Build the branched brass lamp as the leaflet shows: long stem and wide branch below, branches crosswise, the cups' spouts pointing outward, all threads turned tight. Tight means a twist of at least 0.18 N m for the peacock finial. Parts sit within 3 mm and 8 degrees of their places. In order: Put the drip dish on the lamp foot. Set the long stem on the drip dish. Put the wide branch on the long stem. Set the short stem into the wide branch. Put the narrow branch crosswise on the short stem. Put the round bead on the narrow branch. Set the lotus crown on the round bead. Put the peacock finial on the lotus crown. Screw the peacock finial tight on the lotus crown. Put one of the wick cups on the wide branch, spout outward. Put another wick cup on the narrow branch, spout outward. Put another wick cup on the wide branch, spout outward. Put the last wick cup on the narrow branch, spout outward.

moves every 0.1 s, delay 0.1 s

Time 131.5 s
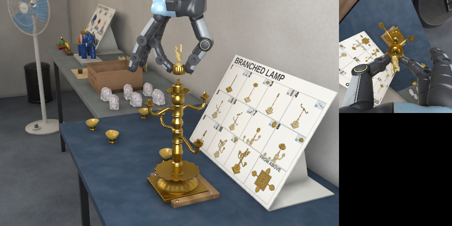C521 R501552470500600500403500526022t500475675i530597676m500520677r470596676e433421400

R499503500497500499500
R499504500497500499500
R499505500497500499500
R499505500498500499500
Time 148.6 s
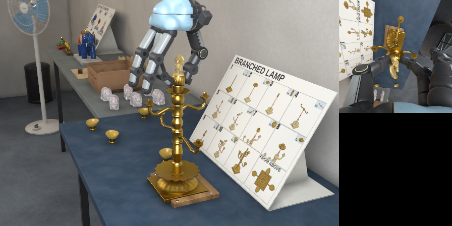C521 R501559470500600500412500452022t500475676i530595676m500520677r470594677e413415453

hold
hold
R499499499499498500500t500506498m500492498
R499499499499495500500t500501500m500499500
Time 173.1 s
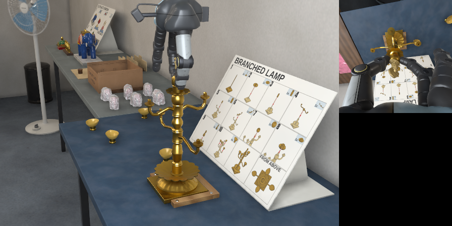C521 R501559470500600500488500599021t500475675i530603673m500519676r470603673e429417415

R499499500499550500500
R499499499500551500500i500498501r500497501
R499499499500551500500
R499499499500550500500
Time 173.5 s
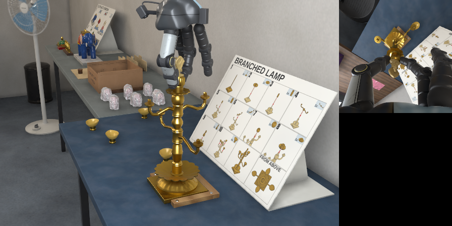C521 R501559470500600500556500583021t500475675i530599675m500519676r470597675e426416421

R499499499500550500500
R499499499500551500500
R499500499500551501500
R499500499500551501500t500516494i500499500m500474488
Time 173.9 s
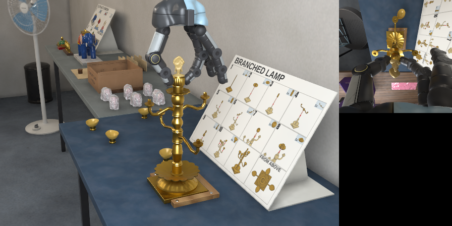C521 R501559470501600500597499526021t500476675i530598675m500520677r470595676e423415428

R499499499499551500500
R500500500500492500500
Ri500498501m500475489
Rm500474488
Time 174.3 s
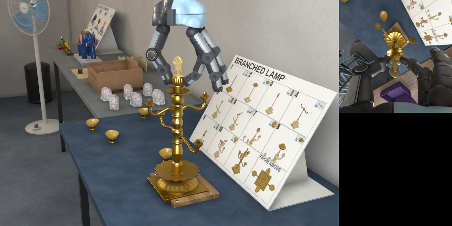C521 R501559470501600500597499476021t500476675i530597676m500520677r470595676e421414433

hold
hold
R500500500500507500500
R499500501500514500500
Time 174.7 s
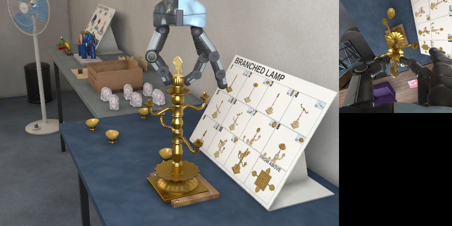C521 R502559470500600500600500497021t500476675i530595677m500520676r470595676e422414431

R499500501500511500500
hold
hold
R500500500500500500500
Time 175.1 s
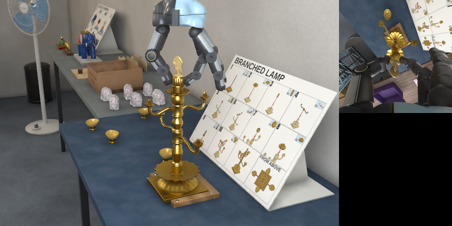C521 R502559470500600500599500483021t500476675i530595677m500520676r470595676e422414432

hold
hold
R500500501500503500500
R500500501500506500500
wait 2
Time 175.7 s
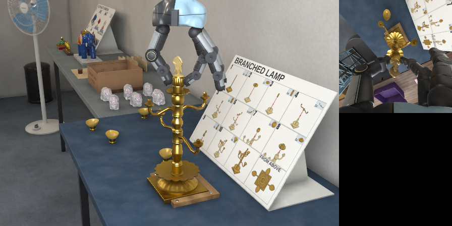C521 R502559470500600500598500480021t500476675i530595677m500520676r470595676e421414433

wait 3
Rt500508497m500486495
Rt500501500m500499500
R500501500t500499500m500501500
hold
R500501500t500499500
R500499500t500499500m500500499
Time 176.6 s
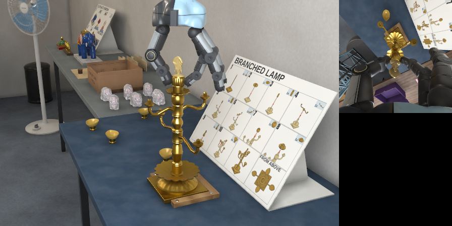C521 R502559470500600500598500479025t500474675i530595677m500522677r470595676e421414433

R500492501t500495500i500502499m500505500r500502499
R500483502t500489500i500516491m500511501r500515492
R500474507t500487500i500517491m500515501r500517491
R501470514500501500500t500487500i500516490m500514501r500516490
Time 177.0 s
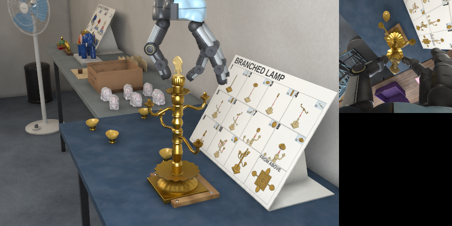C521 R502554471501600500598499478039t500467675i530604672m500529677r470603672e420413433

R502473527500502500500t500488501i500514490m500512501r500515489
R503480538501502500500i500512491r500512490
R502492547501502500500i500509493r500509493
R501501552500503500500t500498500i500504496m500502500
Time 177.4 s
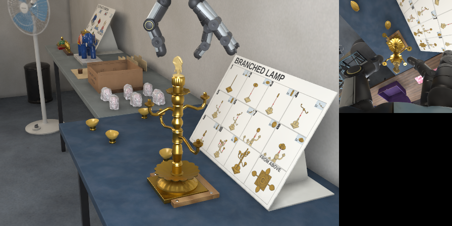C521 R502544483501600501597499476065t500455676i530622660m500543678r470621660e416412435

R498508554500503500500i500502498
R496513554501504499500
R493517551502504499500
R489520549502505499500e510513523
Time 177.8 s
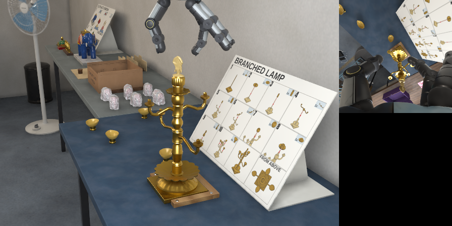C521 R502548505501600501596499471067t500454676i530624657m500544678r470624657e420417445

R486524547502505499500
R484526545502505499500
R484526545502505499500
R484527545501505499500
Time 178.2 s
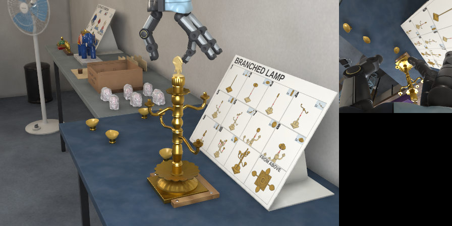C521 R496558524502600503593499464067t500454676i530624657m500544678r470624657e424422456

R486528545501505499500
R486529545502505499500
R486529544502505499500
R486528544502504499500
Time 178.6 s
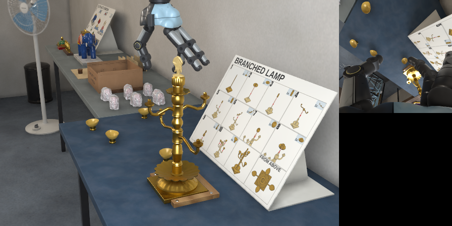C521 R490570543503600504590499457067t500454676i530624657m500544678r470624657e426430469

R486529544502504499500
R486530544502505499500
R486531543502505499500
R486531543502505499500
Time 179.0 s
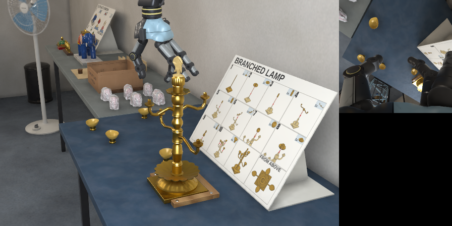C521 R484582561504600505587499451067t500454676i530624657m500544678r470624657e426440483

R486531542502505499500
R486532541502505499500
R486533541502505499500e497533529
R486534540502504499500
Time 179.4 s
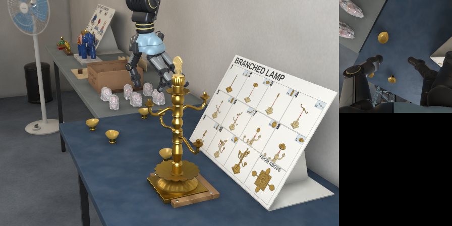C521 R478595579505600507583500445067t500454676i530624657m500544678r470624657e424453497

R489535534501503499500
R491535526501503499500
R494530516
R498522507502501500500
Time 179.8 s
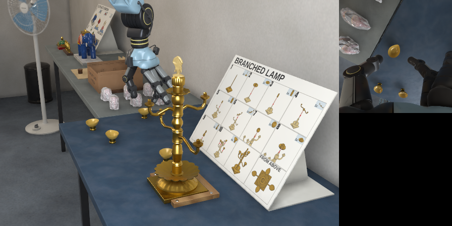C521 R474610592506600507581499441067t500454676i530624657m500544678r470624657e423467508

R500511502
hold
hold
hold
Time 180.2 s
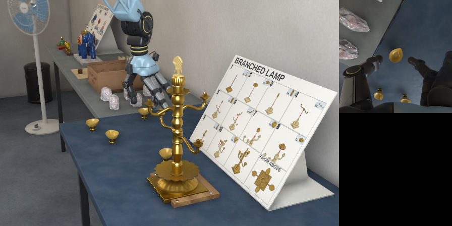C521 R474614593506599509580500440067t500454676i530624657m500544678r470624657e423472510

hold
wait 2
R501504499t500504500m500496500
R502509498t500507500m500493500
R502513498t500510500m500490500
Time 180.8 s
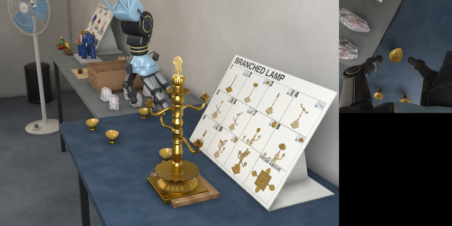C521 R474614593506599509580500440066t500454676i530624657m500543678r470624657e424472510

R501513499t500512500m500489500
R500511500t500512500m500488500
R500508500t500503499m500496499
R501504500t500507498i500495504m500490497r500496504
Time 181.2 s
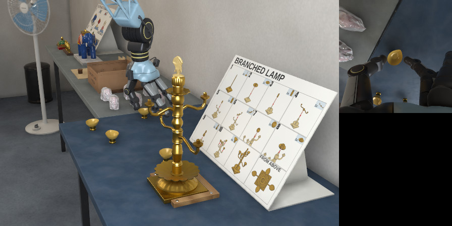C521 R474620592506599509580500440041t500466676i530624657m500531678r470624657e425475511

Rt500511497i500493506m500484495r500493506
Rt500513496i500492506m500481494r500493506
Ri500492506m500482495r500492506
Rt500512497i500492506r500492506
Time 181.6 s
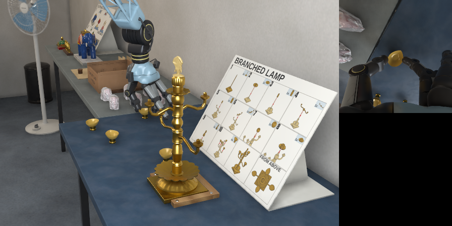C521 R475621593506599509580500440036t500469675i530618662m500528677r470618662e425476512

Ri500492505r500492506
Ri500492505r500492505
Ri500492505r500493505
Ri500492505r500495503
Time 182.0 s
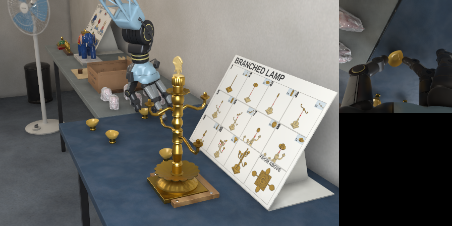C521 R475621593506599509580500440036t500469675i530608669m500528677r470609669e425476512

Ri500492505r500496502
R500499500i500493503r500499500
R500492499i500496502r500498501
R502484496500501500500i500497501r500496502
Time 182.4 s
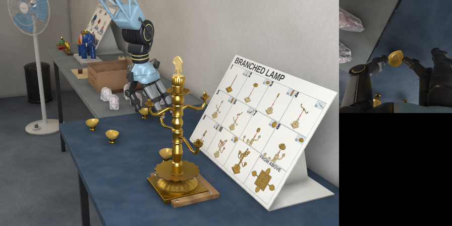C521 R475621593506599509580500440036t500469675i530598675m500528677r470603673e425476512

R506473490499503500500
R510467482499505501500
R516464473499508501500i500499500r500497501
R520464465499510501500
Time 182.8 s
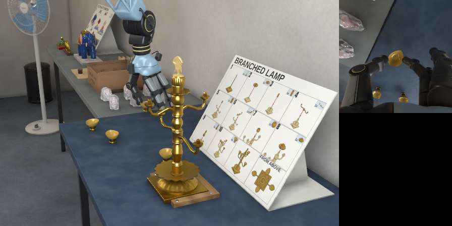C521 R477611589506600508578500437036t500469675i530595676m500528678r470600674e424469508

R523467461499511501500r500497501
R524469459498511502500r500497501e508473475
R524471458498512502500e508476475
R524472458498512502500e506477476
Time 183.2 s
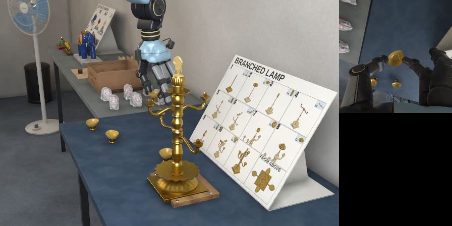C521 R486598573506600506568500426036t500469675i530595676m500528678r470596676e426456499

R523473458498512501500e503478477
R524473457498512501500
R524473456498512501500
R525473457498512501500
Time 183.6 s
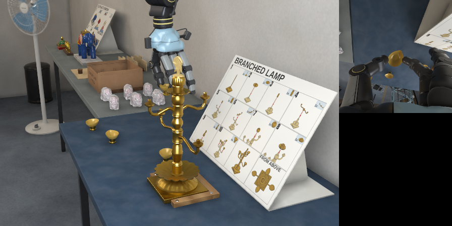C521 R495586556505600503554500416036t500469675i530595676m500528678r470595676e427446489

R524474458498512501500
R524476456498513501500
R524476456498513501500
R525476455498513501500
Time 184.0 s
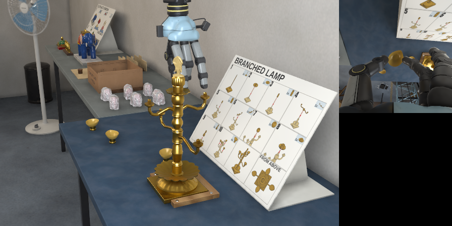C521 R505576538504600501538499408036t500469675i530595676m500528678r470595676e428439480

R524477455498512500500
R524479454498513500500
R523480454498513500500
R522482452498514500500
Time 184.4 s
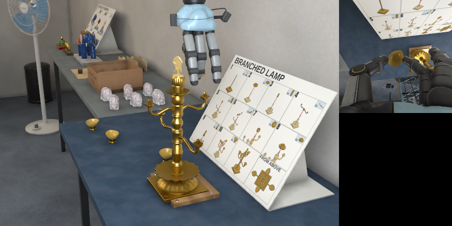C521 R515566519504600498520497402036t500469675i530595676m500528678r470595676e428434472

R520484450498515499500
R517486449499515499500
R515490448499516499500e502491481
R511494447499517499500
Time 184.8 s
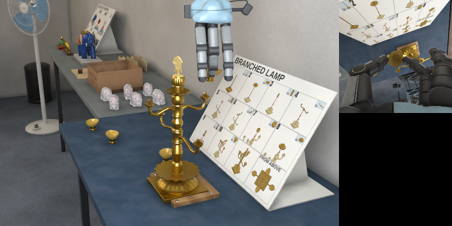C521 R523560499504600495499495400036t500469675i530595676m500528678r470595676e429430465

R505499445499519499500
R499503446499519498500
R494508447500519498500
R488511450500519498500
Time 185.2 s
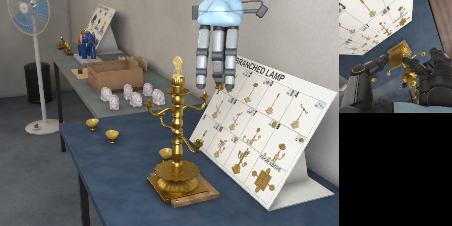C521 R526559477504600494473495404036t500469675i530595676m500528678r470595676e429427458

R481515452500519497500
R477517455500519497500
R475519460500517498500
R477521466500515499500
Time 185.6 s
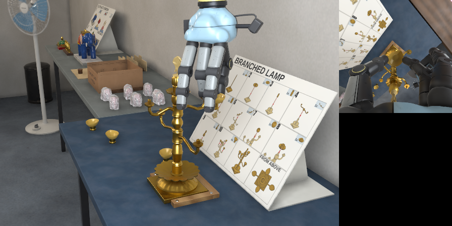C521 R519565457506600494448498414036t500469675i530595676m500528678r470595676e426423454

R484521478499510499500
R490518488499506499500
R495511496
R498504498
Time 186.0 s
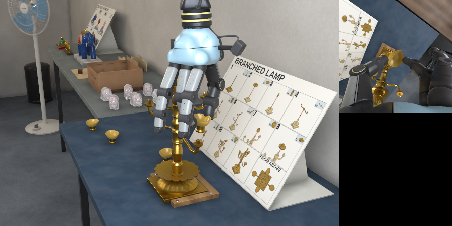C521 R512573447507599493435499424036t500469675i530595676m500528678r470595676e426422453

hold
hold
hold
hold
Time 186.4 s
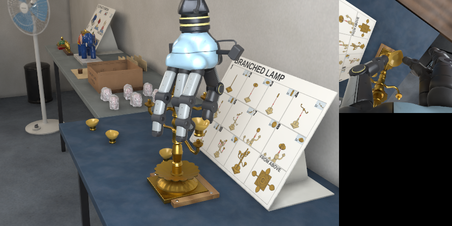C521 R512574446507599492435498424036t500469675i530595676m500528678r470595676e426423453

hold
R499502500500501500500
R499505501500502499500
R499508501500502499500
R499508500
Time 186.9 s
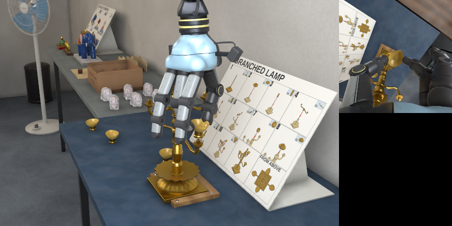C521 R511576447507599492434499425036t500469675i530595676m500528678r470595676e426423454

R499508499
R500507500
R500505500
hold
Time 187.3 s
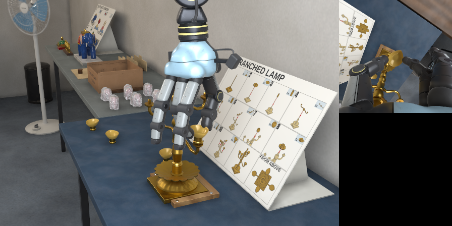C521 R511579447507599492433499425036t500469675i530595676m500528678r470595676e428424455

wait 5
R500500500t500506499m500490498
R500501500t500499500m500499500
Rm500501500
hold
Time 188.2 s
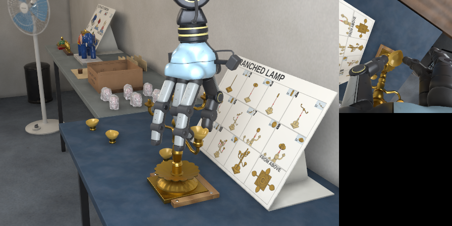C521 R511579446507599492433499425038t500468676i530595676m500529678r470595676e428425455

Rt500499500m500501500
hold
Rt500495500i500502499m500505500r500502499
R500499500t500490500i500514492m500509500r500515492
R501492500t500488500i500520489m500511500r500517491
R502485501500498500500i500518489m500509500r500516490
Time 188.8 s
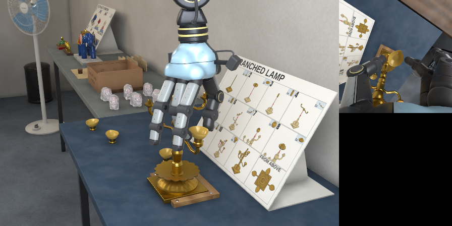C521 R511579446507599492433499425052t500461676i530602672m500537678r470603672e428425455

R508479504499494501500i500513491r500515489e495494493
R514479508498489503500i500511492r500513490e500498494
R523485514497482505500e510507499
R528493522497476507500i500505496r500505496e519516505
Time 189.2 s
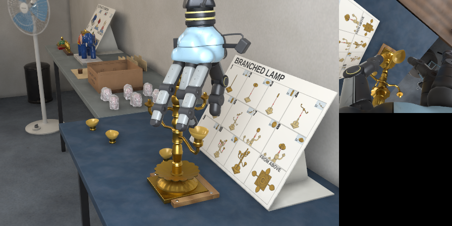C521 R515571449506599491442496418065t500455676i530622659m500543678r470621659e426423453

R530503531496471509500
R528509539496468509500
R522515545497466510500
R515518548497467510500
